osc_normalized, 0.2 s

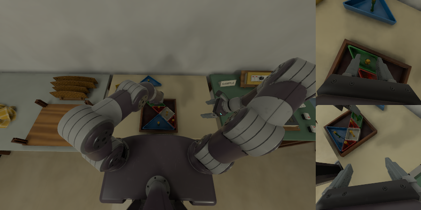R 342 -293 172, 26 51 -82, 89 -45 0, 94. L 460 32 77, 45 10 -88, 22 -98 0, 46. Base. Camera 7 -1 830, 48 1 -88, 2 -100 0

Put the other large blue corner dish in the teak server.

[0.000, 0.000, 0.000, 0.000, 0.000, 0.000, -1.00, 0.102, 0.021, 0.139, 0.000, -0.023, 0.058, 0.02, 0.000, 0.000, 0.000]
